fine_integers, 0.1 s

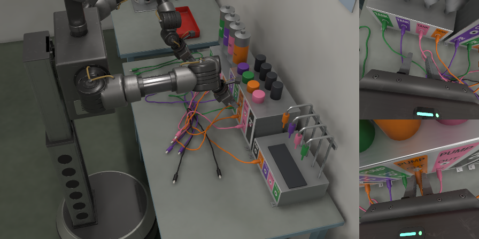R 662 -74 131, 56 1 -83, 1 -100 -1, 15. L 553 232 160, 57 0 -82, 0 -100 0, 34. Base. Camera 108 -1380 1420, 16 69 -70, 97 -23 -1
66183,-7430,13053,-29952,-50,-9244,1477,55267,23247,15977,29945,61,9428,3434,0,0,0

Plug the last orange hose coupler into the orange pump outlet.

66839,-7638,13106,-29920,37,-9444,0,55460,23230,15859,29956,59,9397,3434,14,0,-3
